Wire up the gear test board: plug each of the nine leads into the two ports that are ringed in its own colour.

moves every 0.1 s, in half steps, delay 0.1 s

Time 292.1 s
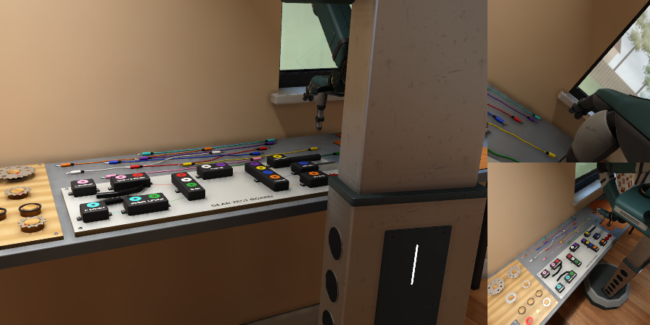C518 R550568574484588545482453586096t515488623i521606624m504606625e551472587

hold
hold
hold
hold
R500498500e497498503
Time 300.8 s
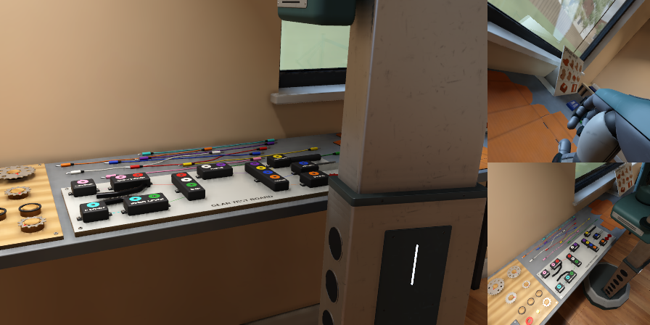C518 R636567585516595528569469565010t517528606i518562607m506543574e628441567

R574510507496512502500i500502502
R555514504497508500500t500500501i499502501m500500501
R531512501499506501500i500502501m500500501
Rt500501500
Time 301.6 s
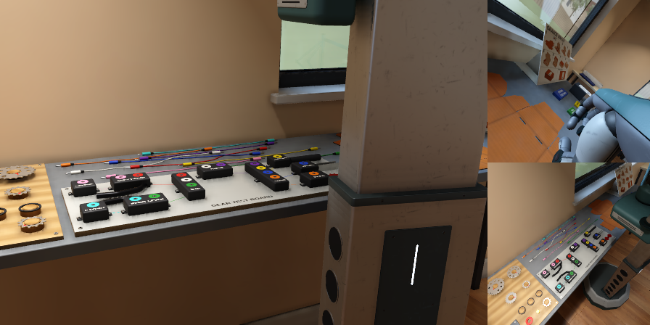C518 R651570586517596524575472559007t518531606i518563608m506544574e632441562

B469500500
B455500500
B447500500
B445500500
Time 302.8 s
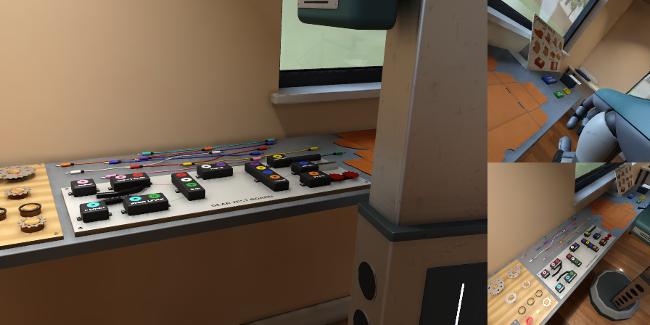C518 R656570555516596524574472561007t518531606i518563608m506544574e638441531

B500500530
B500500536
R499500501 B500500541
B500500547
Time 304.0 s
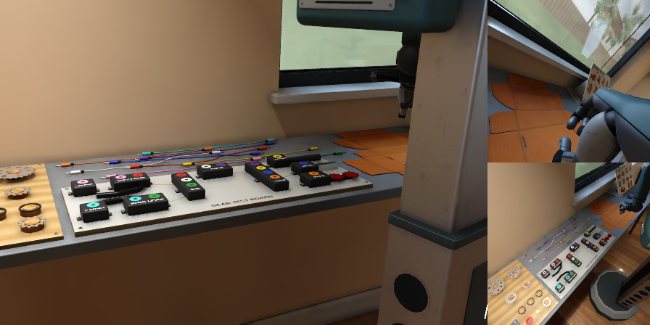C518 R605570578504596529539472588007t518531606i518563608m506544574e597441549

B500500583
R500500500500500500500 B500500585
B500500586
B500500587
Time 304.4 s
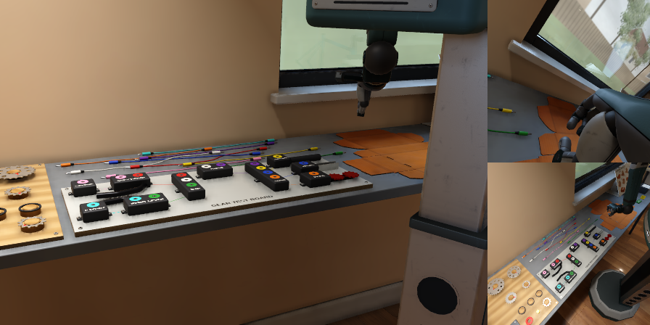C518 R575570580496595530516471594007t518531606i518563608m506544574e574441550

B500500588
B500500590
B500500589
B500500588
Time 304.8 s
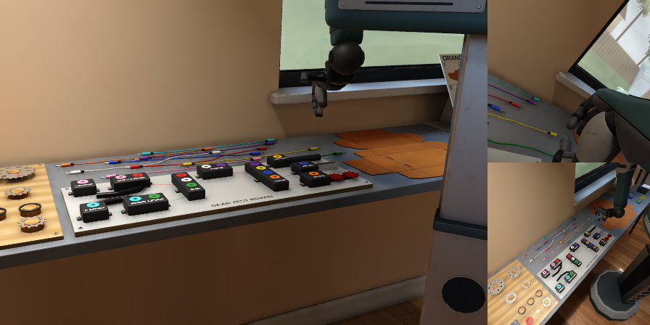C518 R545570574489595528492471595007t518531606i518563608m506544574e551441545

B500500587
B500500586
B500500583
B500500582
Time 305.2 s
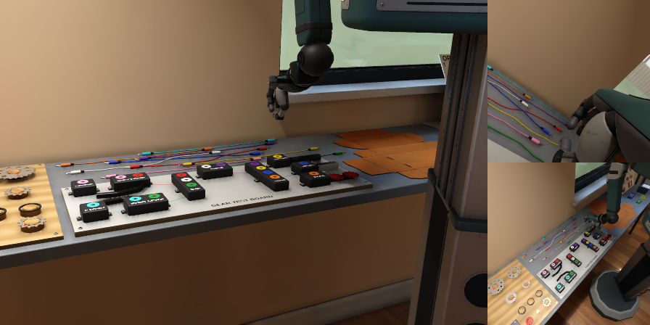C518 R520570563483595525471471591007t518531606i518563608m506544574e536441537

B500500579
B500500576
B500500571
B500500568
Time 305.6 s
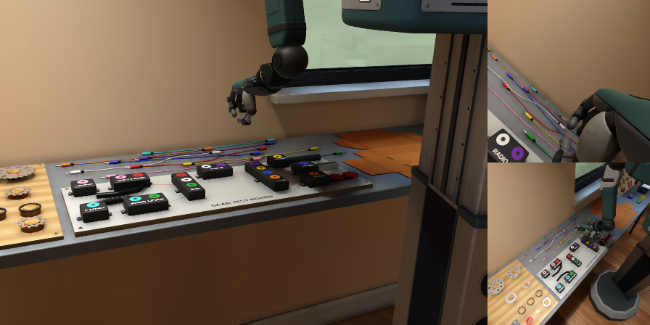C518 R495570543477595520448471581007t518531606i518563608m506544574e516441521

B500500564
B500500559
B500500555
B500500549
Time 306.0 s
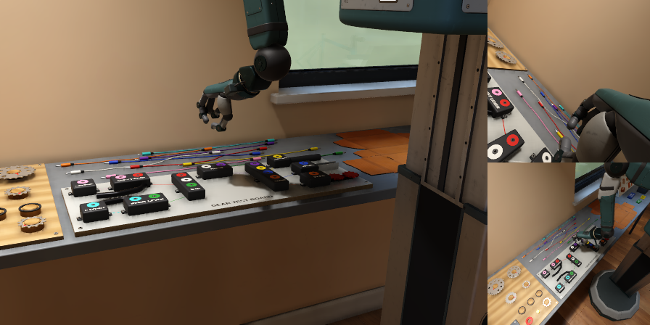C518 R481570526474595515434471570007t518531606i518563608m506544574e506441508

R501498501 B500500544
B500500539
B500500533
B500500527
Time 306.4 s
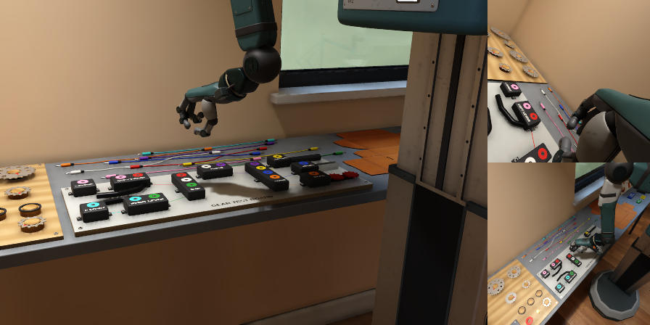C518 R474570513473595512426471561007t518531606i518563608m506544574e501441499

B500500520
B500500515
R501500501 B500500508
B502500502
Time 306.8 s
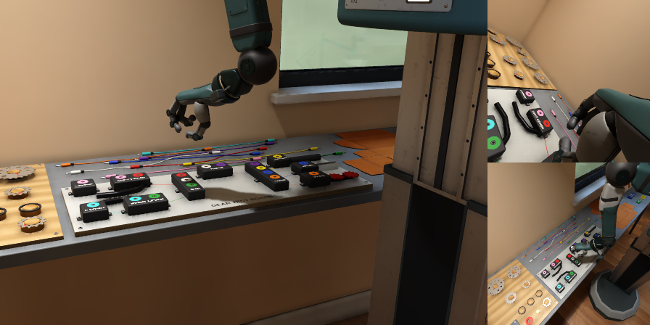C518 R471570507472595510423471557007t518531606i518563608m506544574e499441495

B511500496
R497502500500500500500 B525500491
R494502498 B540500485
B552499481
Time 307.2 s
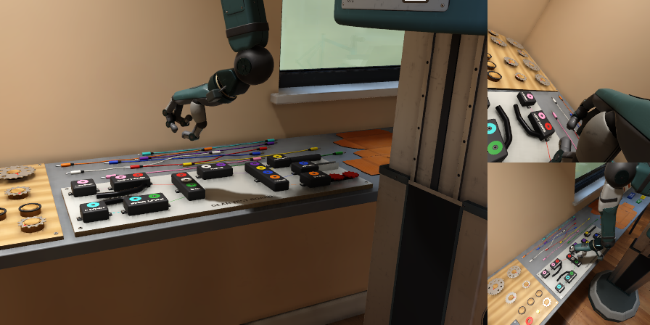C518 R466570506472595511424471558007t518531606i518563608m506544574e491441493

B559499478
R500500503 B561499478
B559499479
B552499481
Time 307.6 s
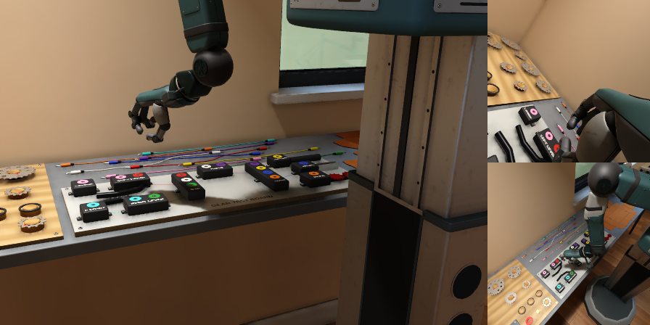C518 R447570502473595513427471562007t518531606i518563608m506544574e471441488

R501500499 B542499485
B529500490
B514500495
R504498501
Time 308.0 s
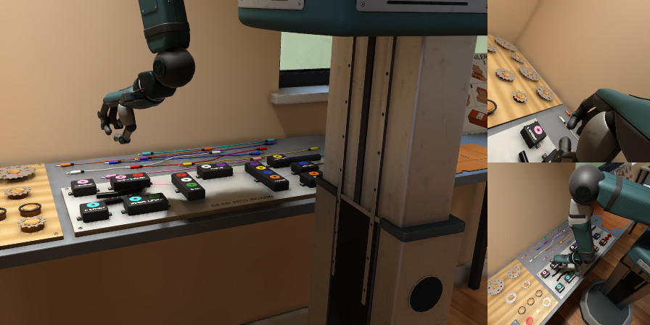C518 R434570500473595514430471565007t518531606i518563608m506544574e460441485

hold
hold
hold
hold
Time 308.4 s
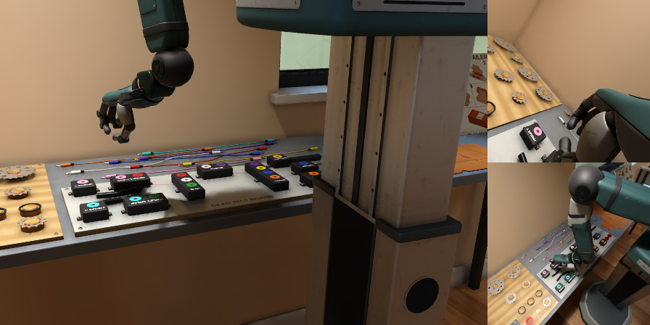C518 R435570500473595514430471565007t518531606i518563608m506544574e461441485

hold
hold
hold
hold
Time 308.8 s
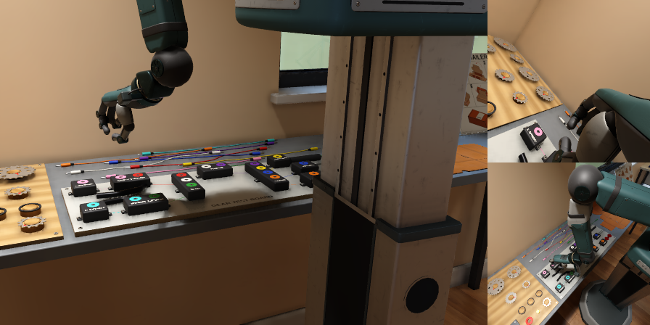C518 R435570500473595514430471565007t518531606i518563608m506544574e461441485

R500514521496506499500
R500530545491514498500
R499546568486520498500
R499554582483524495500
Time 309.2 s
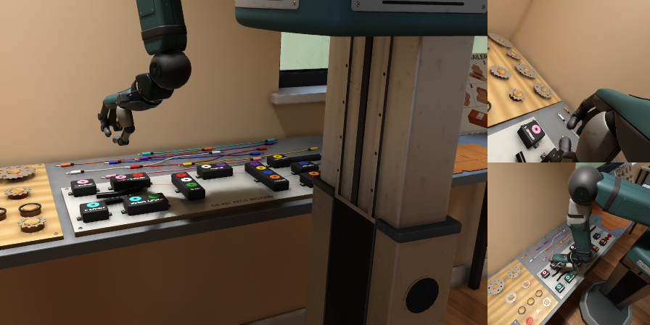C518 R434574506475596511434475571007t518531606i518563608m506544574e463444489

R500562594480526496500
R501566602480526496500
R502566603480526496500
R500562599481524497500
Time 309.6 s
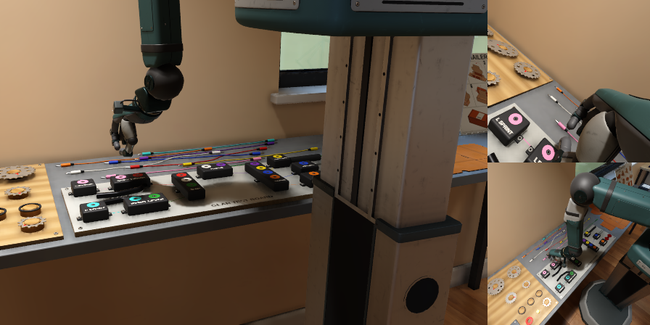C518 R434586523479598503446486583007t518531606i518563608m506544574e467451496

R503556588484522497500
R505548576489518498500
R505538561493514499500
R501528547496508499500
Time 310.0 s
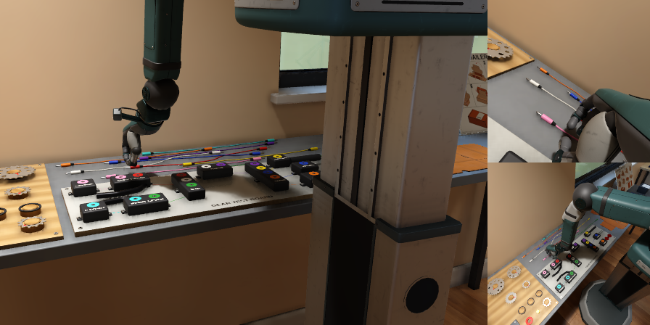C518 R434599542481598493461499592007t518531606i518563608m506544574e473465502

R503516527
R502504510500502500500
hold
hold
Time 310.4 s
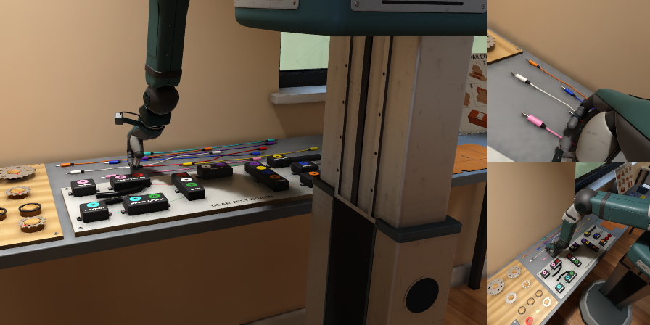C518 R434602547481598492464501593007t518531606i518563608m506544574e475468503

R475506492501496501500
R449512482501492501500
R443518477500490500500
R452522482500492500500
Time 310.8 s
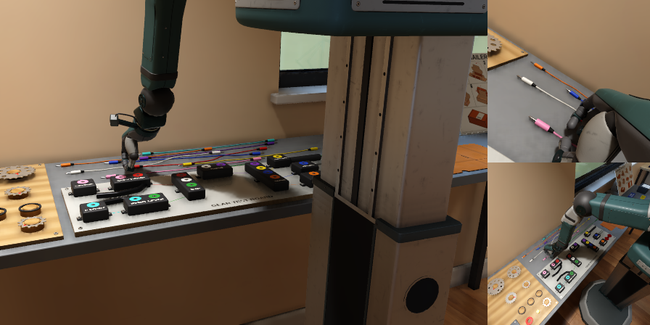C518 R427604545480598492460500592007t518531606i518563608m506544574e471471500

R472524489
R488522495
R499514499
hold
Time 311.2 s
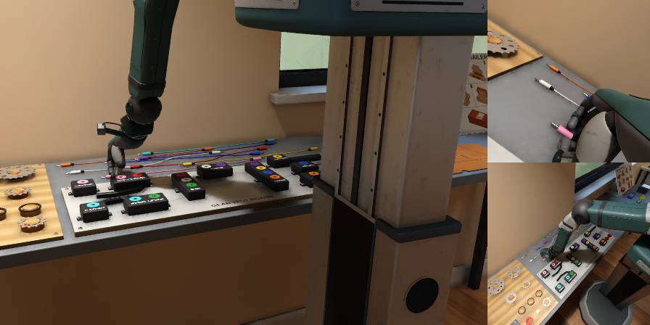C518 R422609543481598491458500591007t518531606i518563608m506544574e470477498

R501500499500500500500
Ri499501500
R500502500
R500504500
R500506500
R500508500
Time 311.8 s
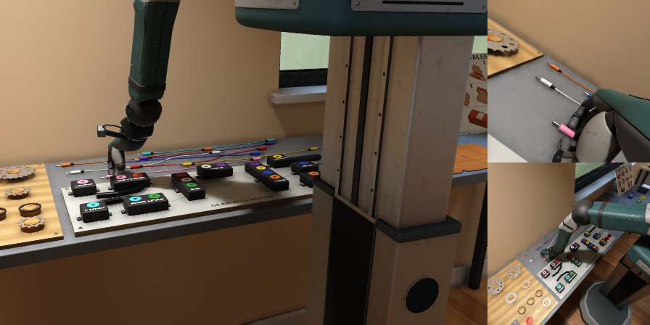C518 R422609543480598491458500591007t518531606i518563607m506544574e470477498

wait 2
R500506500t499499501
Rt499504501i500496501
R499504499
Rt500504501i501496501
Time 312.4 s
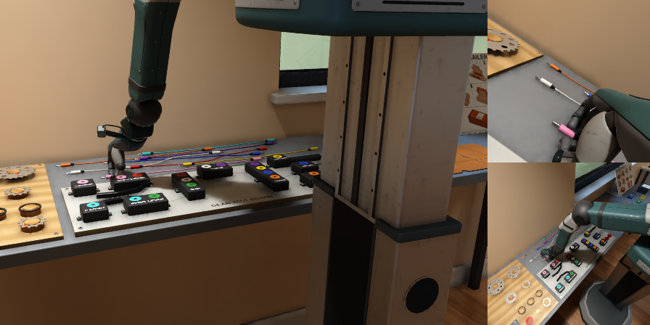C518 R422609543480598491458500591004t517534606i518560608m506544574e470477498

Rt500503500i500495500
R501506499i500495500
Ri500495500
Rt500499499i500498499
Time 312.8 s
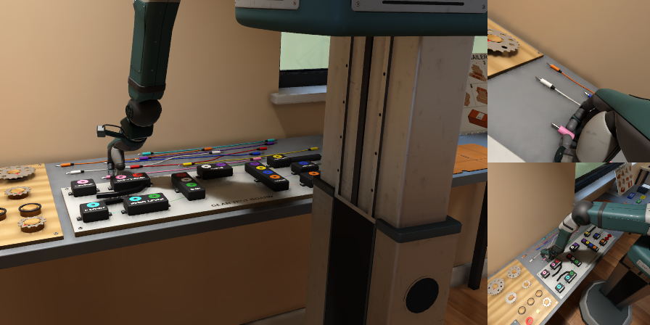C518 R422609543480598491458500591000t518536606i519556608m506544574e470477498

Rt501503497i501496497m500500497
Rt501508496i502492495
Rt501509496m500500497
Rt501509496i501492496m500500497
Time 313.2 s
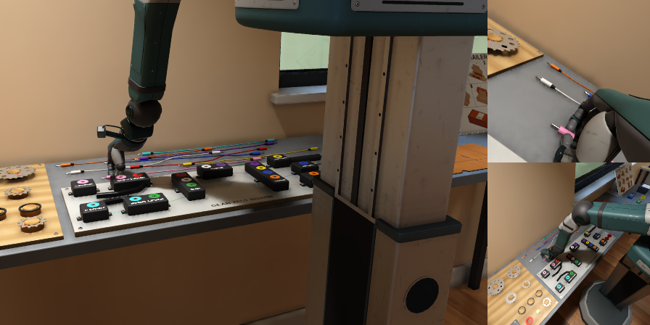C518 R422609543480598491458500591000t518536605i519555606m506544572e470477498

R501496499t501509496i501491496m500500497
R501490499m500500497
R500482500t501507497i502493497m500500497
R499476499t500504498i501496498m500500497
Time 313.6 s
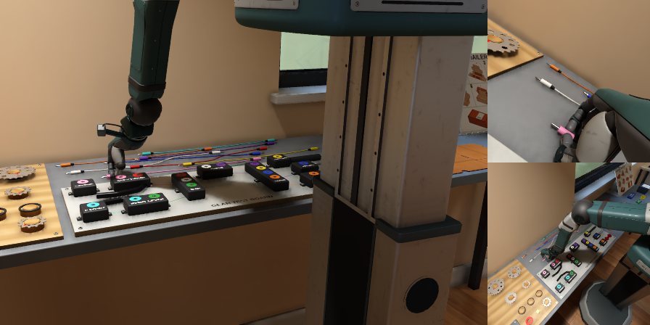C518 R422608542480598491458500591000t518536605i519555607m506544568e470476498

R496460499t500503499m500500497
R491444498500498500500m500500497
R483426493500496500500i500497498m500500497
R475414489500494500500m500501498
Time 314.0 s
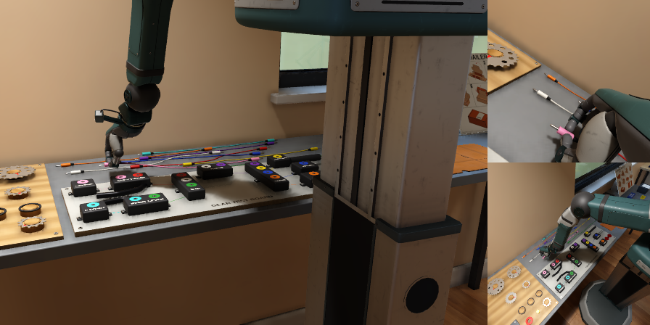C518 R421596542480598491457500590000t518536606i519555607m506544564e468464498

R469406486500494500500t501505498i500496498
R462406483500492500500t501506497i501495497
R446416476499490499500t501507497i501494497
R430436468499488499500t501508496i501493496
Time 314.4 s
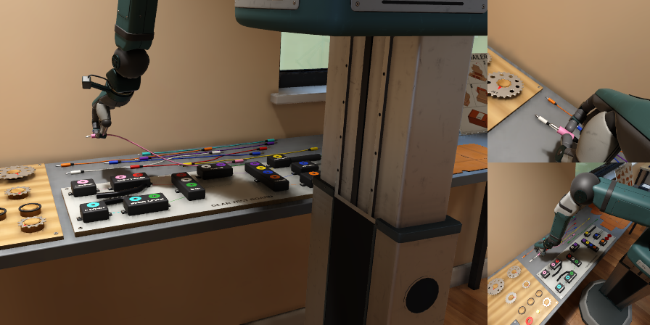C518 R415579539481598490453499588000t518536606i519555607m506545563e467450495

R413462460500484500500t500504498i500496498
R400482457500482500500
R395494453500482500500
R394498451500482500500t501504498
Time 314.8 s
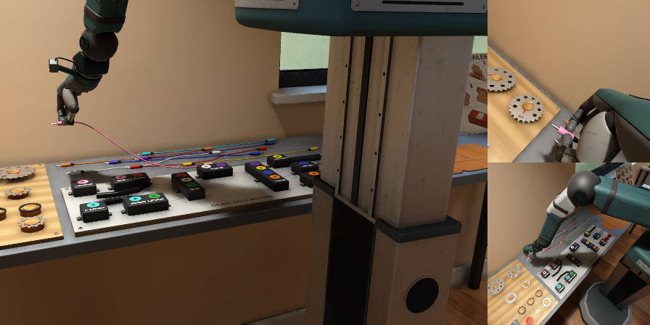C518 R393572530483598487441500581000t518536606i519555608m506545563e459447486

R396500451500482500500
R404500452503480500500t501505497i501495497
R448498462517472499500t501506497i501494497
R498496472533462499500t501507497i502493496
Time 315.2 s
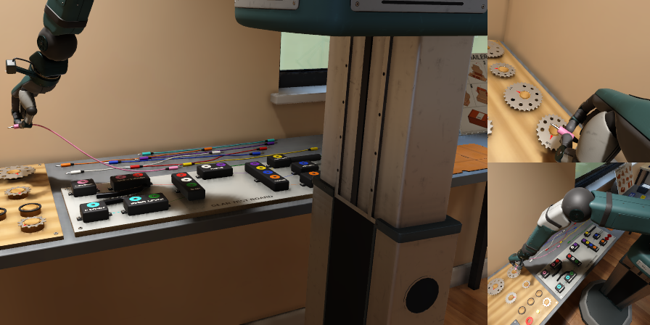C518 R376572521485598487431499573000t518536605i519555608m506545563e454453480

R533494481542456497500t501508496i502492495
R546496484545456494500t501505498i501495497
R547498486546460493500t500503498i499496498m500500499
R549500487546462493500
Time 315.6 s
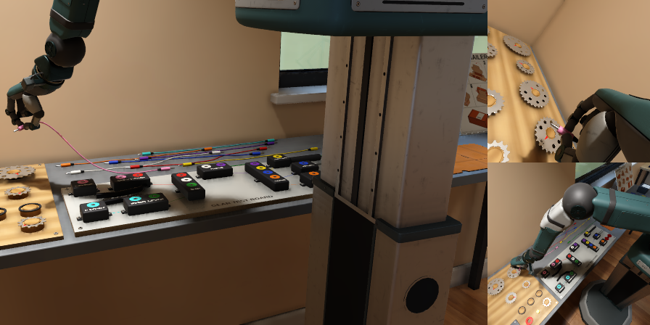C518 R384571518488598517411482542000t518536606i519555607m506545563e454447478

R550500488548462491500
R550500488549464490500
R550500488552466490500
R550504488552468490500t501505498i501496498
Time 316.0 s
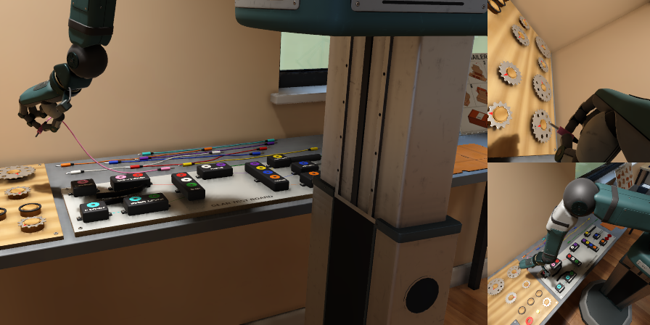C518 R394570517485587548403478509000t518536605i519555608m506545562e454445478

R552510490553470488500i501495498
R555516490553472488500i501496498
R556532491554474487500
R555546492552478487500
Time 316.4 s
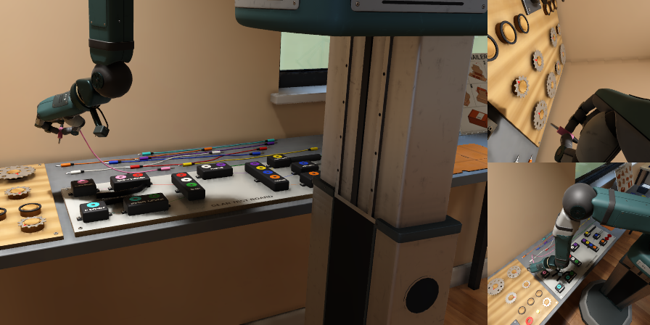C518 R405573516479564573402488482000t518536606i519555608m506545562e454452479

R545564494538486491500i501495497
R530572497520494496500
R520568499510498498500i500496498
R513552498
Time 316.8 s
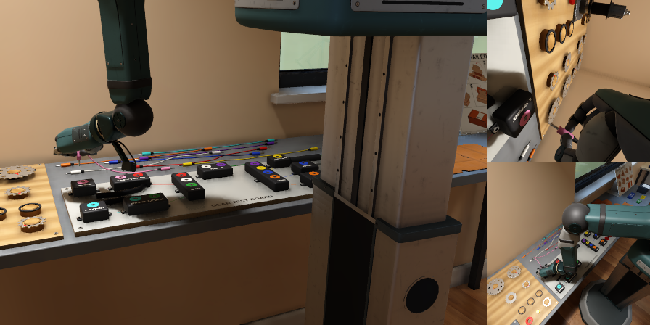C518 R412586515476551583404497473000t518536606i519555608m506545562e454469480

R507530498
R503510500500500500500
R500500500
hold
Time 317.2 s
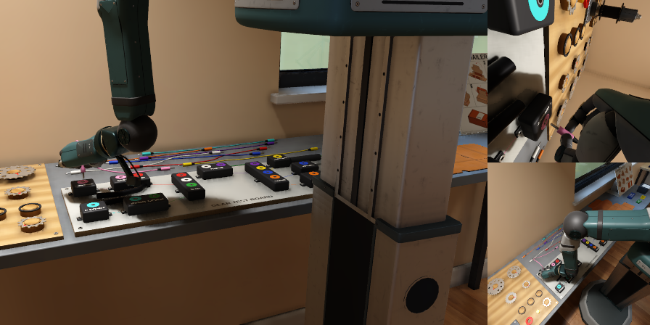C518 R413590515476550583404497473000t518536606i519555608m506545562e454473480

hold
hold
hold
hold
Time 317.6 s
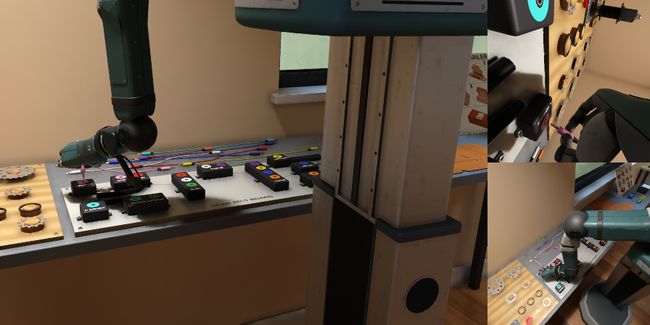C518 R413590515476550583404497473000t518536606i519555608m506545562e454473480

hold
hold
hold
hold
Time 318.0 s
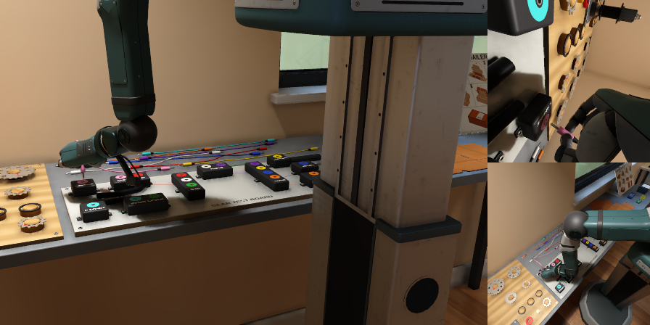C518 R413590515476550583404497473000t518536606i519555608m506545562e454472480

hold
hold
hold
hold
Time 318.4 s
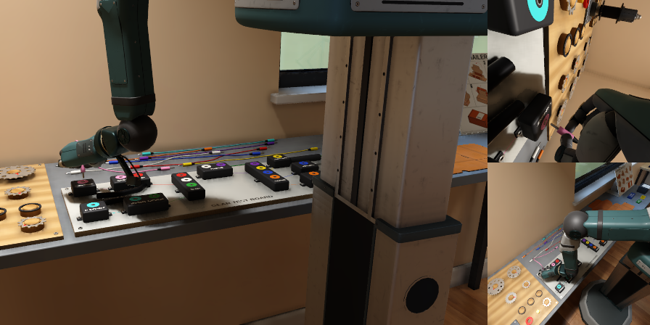C518 R413590515476550583404497473000t518536606i519555608m506545562e454472480

hold
hold
hold
hold
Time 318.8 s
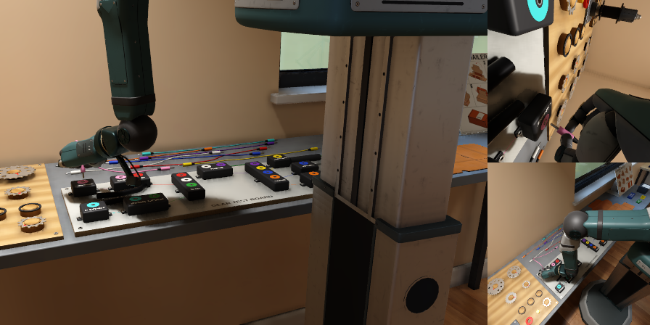C518 R413590515476550583404497473000t518536606i519555608m506545562e454472480

hold
hold
hold
hold
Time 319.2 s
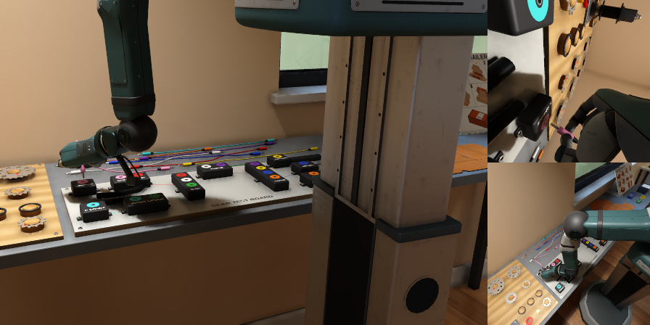C518 R413590515476550583404497473000t518536606i519555608m506545562e454472480

hold
hold
Rt500504499i501495497
hold
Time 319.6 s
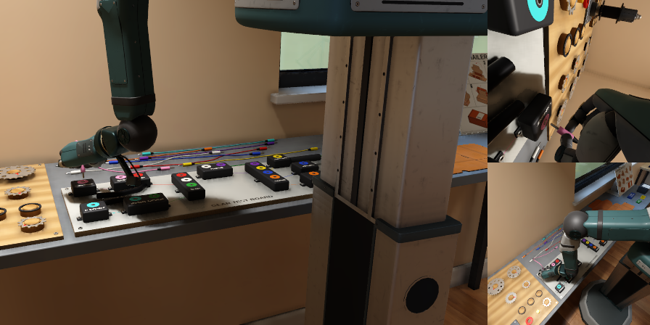C518 R413590515476550583404497473000t518536606i519555608m506545562e454472480

hold
hold
hold
hold
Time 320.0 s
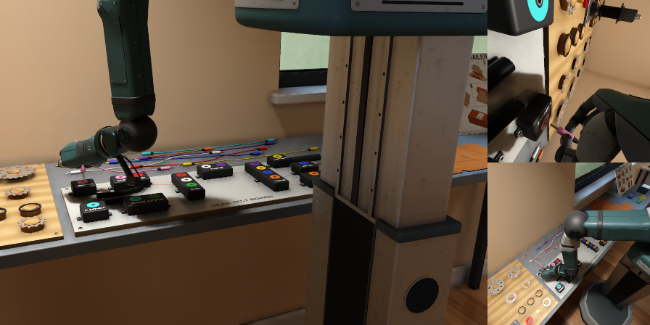C518 R413590515476550583404497473000t518536606i519554608m506545562e454472480

hold
hold
hold
hold
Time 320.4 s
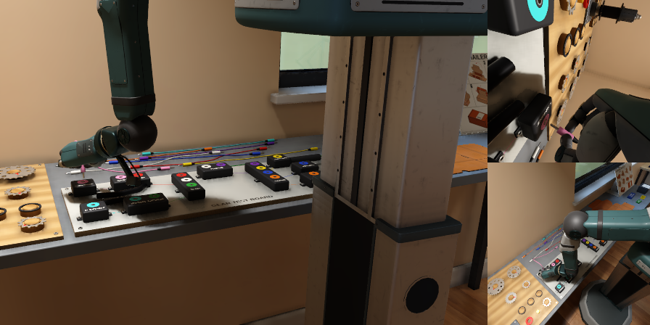C518 R413590515476550583404497473000t518536606i519554608m506545562e454472480

hold
hold
hold
hold
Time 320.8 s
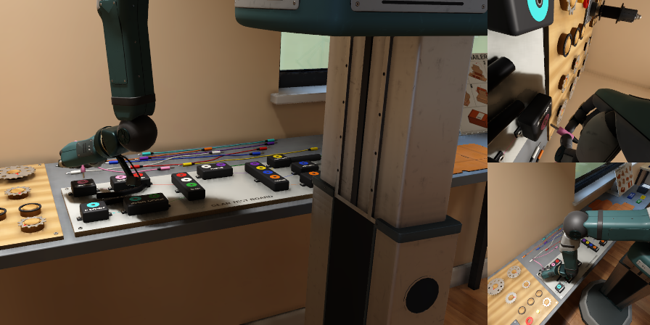C518 R413590515476550583404497473000t518536606i519554608m506545562e454472480

hold
hold
hold
hold
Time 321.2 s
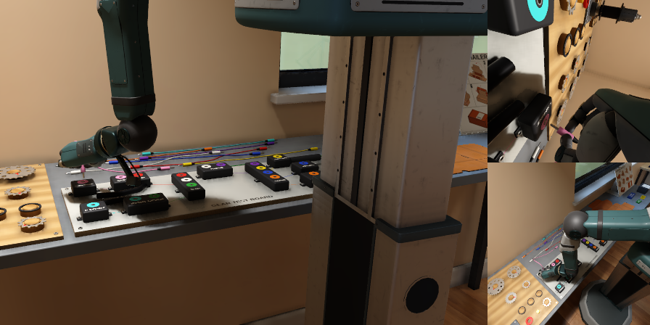C518 R413590515476550583404497473000t518536606i519554608m506545562e454472480

hold
hold
R497508503
R496514504500500503500
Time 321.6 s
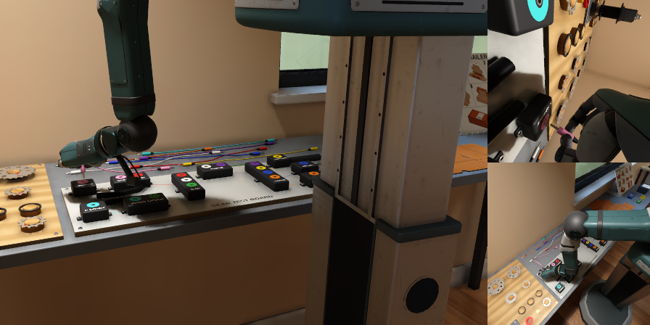C518 R413590515476550583404497473000t518536606i519554608m506545562e454473480

R497514503
R500510500
R500506500
R501504499
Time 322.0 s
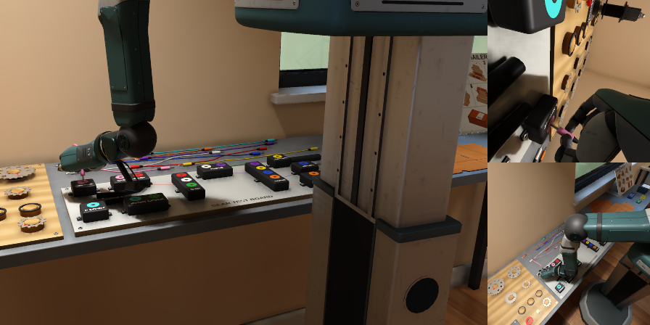C518 R413593516475550583404496474000t518536606i519554608m506545562e455476480

R501504496
R504504490
R503504487
R503504487499498499500t501505497
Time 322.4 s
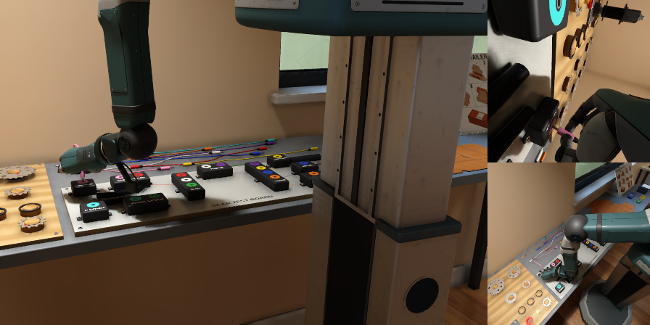C518 R413593514475550583404496473000t518536606i519555608m506545562e454476480

R502504491t501507497i501494497m500500501
R502504494496500499500i501493496
R504506498487504497500t501509496i502492495
R504506501477508493500i502491494
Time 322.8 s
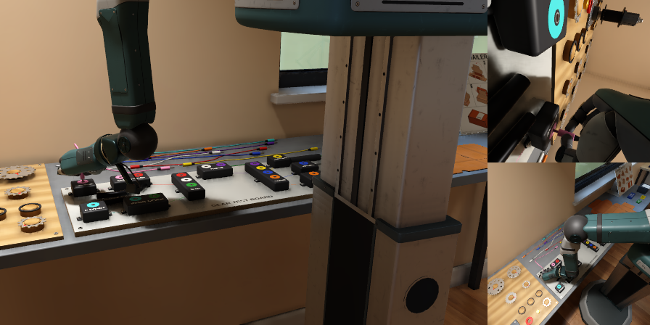C518 R413594513476553581404496474000t517536606i519555608m506545563e454475479

R500504503474510493500t502510494i502489493
R500504503480510496500t502510495
R500502503489506498500
R503502500
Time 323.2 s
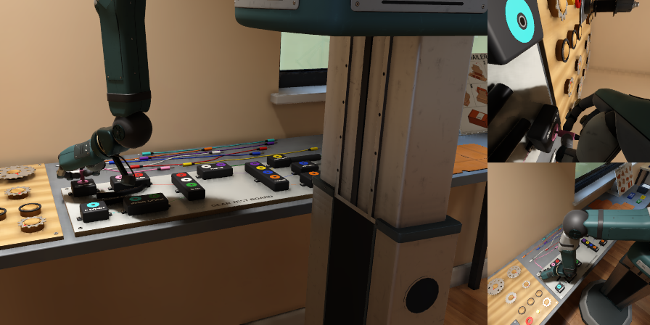C518 R413595513482565574402496480000t517536606i523555608m506545563e454471480

hold
hold
hold
R503502503479512497500t501505497i497493495
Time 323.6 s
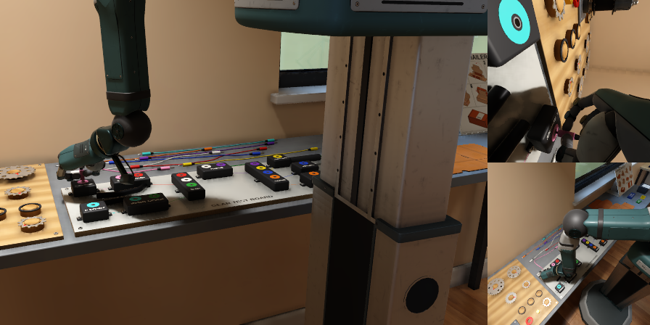C518 R413595513482565574402496481000t517536606i523555608m506545563e454471480

R503502505457526497500t500500499i500499500
R501492508445536496500t500498500i501502500
R499482507443540495500t500495502i503504500
R499476507454536494500t500495502
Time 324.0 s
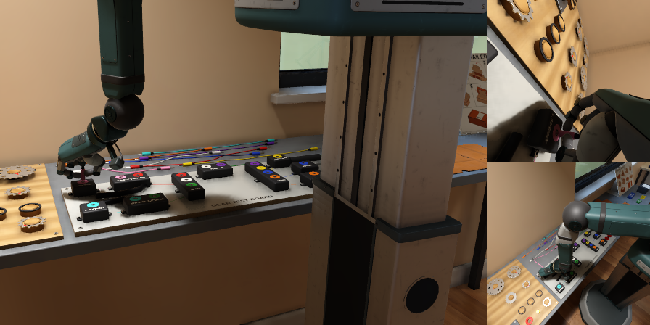C518 R414595513499588548400496505001t517535606i523557609m506545563e455461482

R499478504467528495500t500497500i500504500m500500501
R499486501481516497500t501500499i498503500m500499506
Rt501506499i495496499m500499512
Rt500505500m500499510
